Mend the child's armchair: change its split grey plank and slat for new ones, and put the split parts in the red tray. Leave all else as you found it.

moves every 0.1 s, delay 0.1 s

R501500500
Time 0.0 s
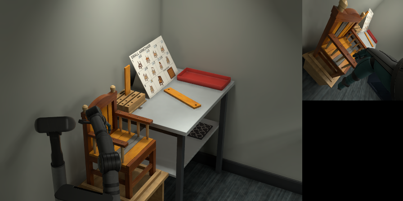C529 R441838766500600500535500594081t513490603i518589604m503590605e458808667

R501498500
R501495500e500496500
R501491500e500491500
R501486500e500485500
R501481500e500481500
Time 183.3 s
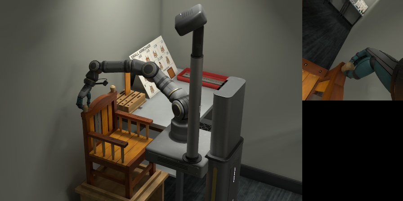C529 R413822814500600500433500426023t513520605i517557605m503555605e501768807

R500499501499526500500t500499500i500501500m500501500
R500500501499546499500t500499500
R502500500499561499500t500499500i500502500m500502500
R503501500500566499500t501499500i500503500m500503500
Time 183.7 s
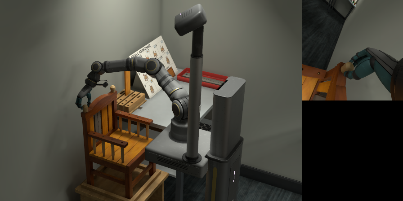C529 R413822814500600500416500445026t513518605i518558605m503555605e506760806

R502501500500565500500t501498500m500503500
R502500501501563500500i500501500m500502500
R501498502500561501500i500499500
R500496502501560501500
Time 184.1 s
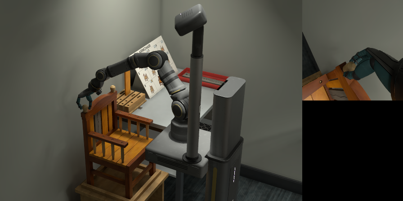C529 R414823813501600499402502520031t513517605i518561605m503559605e507744789

R500496502501561501500e472506441
R500496501502563500500
R500497501502566499500
R499498501502567499500i499498500
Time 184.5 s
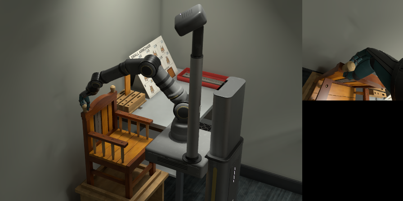C529 R414822814500600498441502581032t514516605i518560605m503559605e498744767

R499499500502564499500
R499500499502557499500i500500499m500501500
R500500499501551499500t499501500i500501500
R501500499501537499500
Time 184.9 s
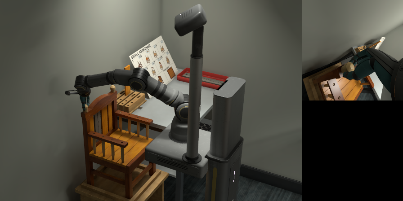C529 R414821814499600499514501599031t514516605i517559605m503560605e485758762

R502501499500520499500
Rt500501499
hold
hold
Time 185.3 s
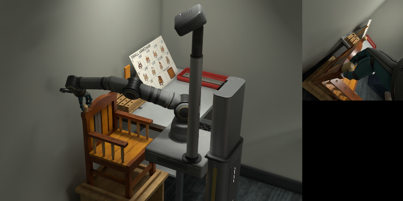C529 R414822813500600500545500589031t513517605i517560605m503560605e480771767

R500500501500499500500t500501500i501499500m500498500
R500499501500498500500t500504500i501495500m500495500
R500499501500496500500m500495500
R500499500500495500500t500504500i500499500m500494500
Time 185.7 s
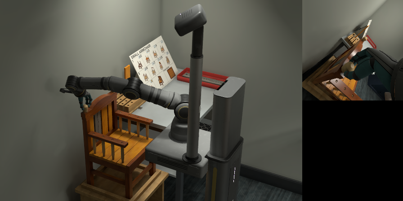C529 R414822813500600500544500590027t513519604i518559606m503557605e480771767

R500499500500492500500t500499500m500494500
R500499501500486500500t500502499i499496499m500499499
R500499502500470500500t500506499i499493499m501498499
R500500501500453501500t500511498i500491498m501498498
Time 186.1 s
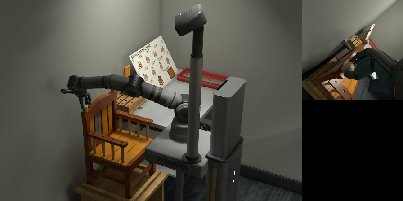C529 R414822814501600500533500594025t513519604i518558605m503555606e481767765

R501499501499441501500t500509499i500494499
R501500500499437501500t500509498
R501500501499436500500t500510498i500494499m500497499
R501501500500436500500t500511498i500492498m500496499
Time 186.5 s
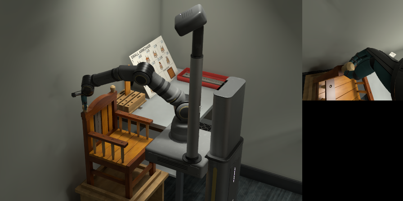C529 R414822814500600499464501593024t513520604i518557606m504556605e492749762

R501501501500438500500
R500502501499440501500t500510497
R500502501499440500500m500495498
R499501501499438500500
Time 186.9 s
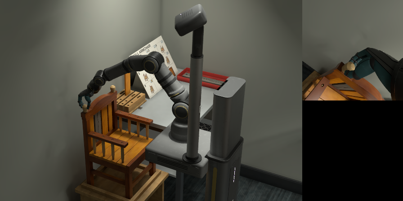C529 R414822814501600500410501543023t513521604i518557606m503556605e503741776

R499500501498437501500
R499499501497436501500
R499499502497436501500
R499499502498437501500
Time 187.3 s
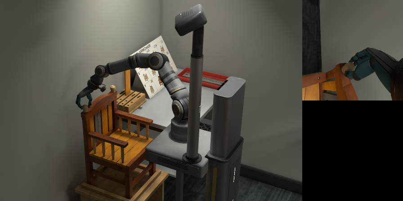C529 R413822813501600501405501468023t513520604i518556605m503555605e509751800

R500499502498454501500
R501500501498475500500i499494498m500498500
hold
hold
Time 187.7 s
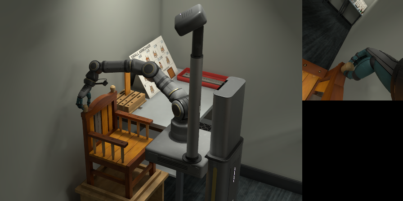C529 R413822814500600500433500426023t514519604i518556605m503554605e501767807

hold
R500499501499502500500t499507499i500496499m500499499
R500499501500508500500t500501500i500499500m500499500
R500499501500526500500t500499500i500501500m500501500
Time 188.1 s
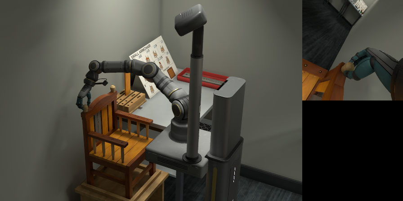C529 R413822814500600499432499426024t514519604i518557605m503555605e501768807

R501500501500546500500t500498500i500501500m500502500
R502500501500561500500t500498500i500502500m500503500
R502501500500565499500
R502501500500565500500t501500500
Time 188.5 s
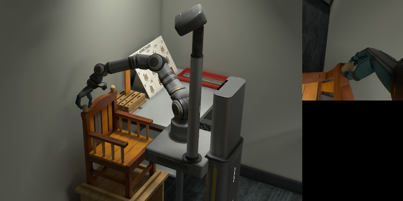C529 R413822814501600499404500473028t514517604i518558605m503557605e508755804

R502500501501563500500t500502500
R501498501501561501500
R500496501501559500500
R500496501501560500500m500499500
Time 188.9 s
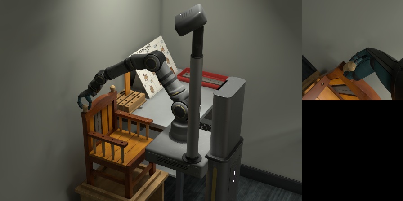C529 R414823814501600498411501546029t514518604i518560606m503558605e505742782

R500496501502563500500e469517450
R500497501503566500500
R500497500503567499500
R499498500502563499500
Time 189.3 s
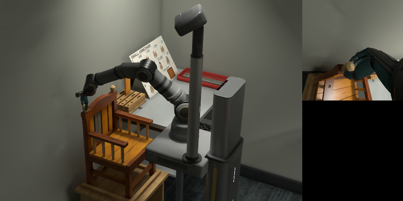C529 R414822814499600498469501595028t514518604i518559606m503557605e495746764

R499499499501557499500
R499500499501551499500
R501501499501537499500
R501501499500520499500
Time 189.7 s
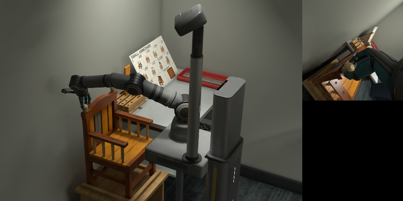C529 R413821814499600500536500593028t514518604i518559606m503557605e483763764

hold
R501500499
hold
Rt499501500i500498500m501499500
Rt499504500i500499500m501495500
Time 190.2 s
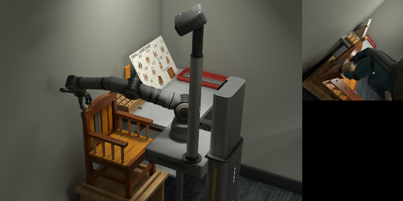C529 R414822813500600500546500589027t514519604i518559606m503557605e479771767

R501499500500498500500
R501499500500497500500t499505500m500500499
R501499500500495500500t500503499i499496499m500499499
R501499500500493500500t500507498i499493498m500497498
R501499501500489500500t500508498i499492498m500495499
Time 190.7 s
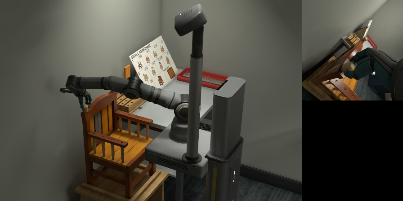C529 R414822813500600500543500590025t513520605i518559606m503557605e480770766

R500499501500475500500t500507499i500494499m500496499
R500499502500458500500t499507499i500494499
R501499501500443500500
R501499501500437501500t500508498
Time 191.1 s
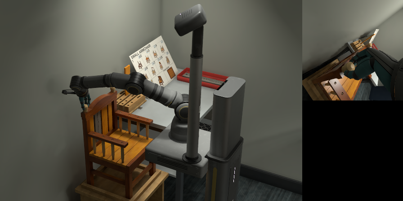C529 R414822814500600500517500599024t513520604i518557605m503555605e484760762

R501500500500436501500t500510498
R501501501499437501500t500511498i500493499
R501501501499438500500t500511497i500492498
R500501501499440500500m501496499
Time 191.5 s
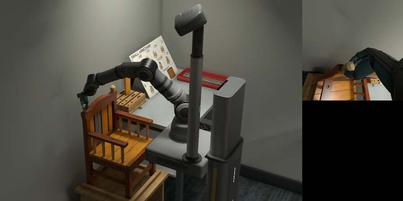C529 R414822814500600500443500582023t513521604i518558606m503556605e497744765

R500501501499441500500
R499501501499440500500
R499500500498439501500
R499499501498437501500
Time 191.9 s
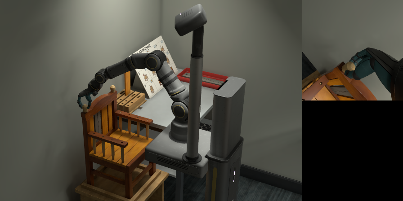C529 R414822814501600501403501523023t513521604i518558605m504556605e507743786

R499499501497437501500
R499499501498436501500
R500499501498446501500
R501500501498466501500
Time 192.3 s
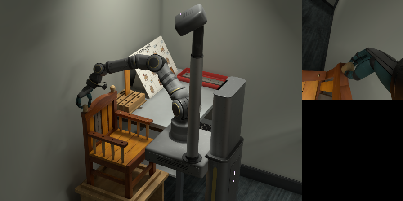C529 R413821814500600501414501449023t513520604i518556605m504555605e507759805

hold
hold
Rt500508498i499496499m500498499
hold
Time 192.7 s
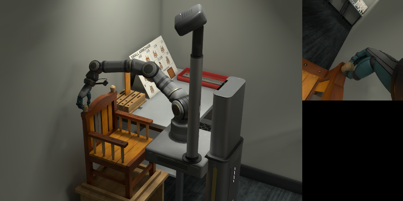C529 R413821814499600500433499426023t513520604i518557605m504555605e501768807

R500499501500501499500t500504499i500498499m500499499
R500499500500503500500t500501500i500499500m500499500
R500499500500514500500t500499500i501500500m500501500
R501499501500534500500t500499500i500501500
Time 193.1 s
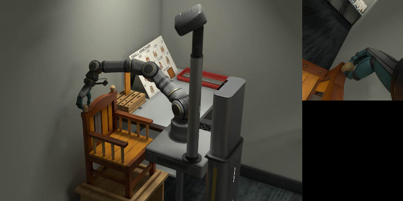C529 R413821814500600500431500427025t513519604i518558605m504556605e501768806

R501500501500553499500t500498500i500502500m500502500
R502501500500563499500
R502501500500565500500
R502500500501563500500t500501500i500501500m500503500
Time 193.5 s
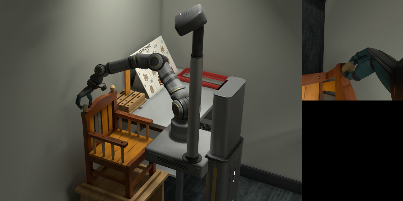C529 R413822814501600499402501480029t513517604i518559605m504558605e509753802

R502499501501560501500m500503500
R501497500501558501500m500503500
R500496501501558501500
R500496501501561500500
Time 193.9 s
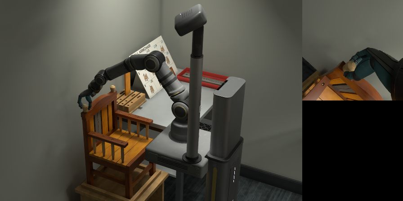C529 R414823814500600498414501551031t513518604i518561605m504561606e505742780

R500496501502564499500e468521454
R499497500503566499500m500499500
R499497500503566499500
R499499499502562499500
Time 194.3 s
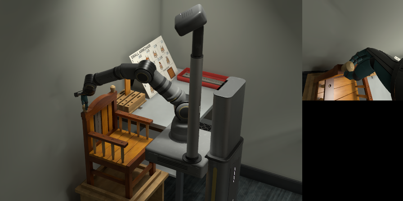C529 R414822814500600498474501597030t513518604i518561605m504561606e494747763

R499499499501555499500
R500500499501547499500
R501501499501532499500
hold
